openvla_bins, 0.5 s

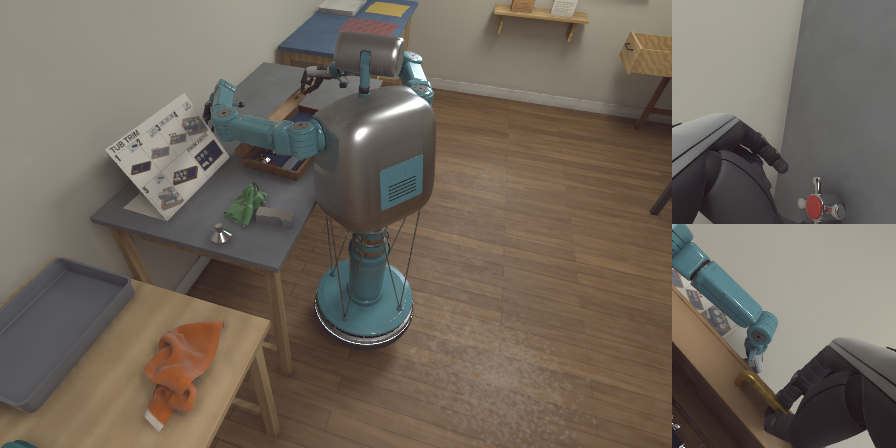R -126 -530 1632, -51 57 65, -85 -46 -27, 0, tips 15 42 123, 19 51 125, 7 45 63. L -547 -428 1769, -32 81 48, 57 57 -59, 37, tips 15 -11 124, 15 -82 125, 6 -44 75. Base. Camera 1824, 1 -72 -69

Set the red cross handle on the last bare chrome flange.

128 128 128 128 128 128 0 128 128 128 128 128 128 128 128 128 118 155 145 128 125 125 98 128 128 128 128 128 128 128 128 128 128 128 128
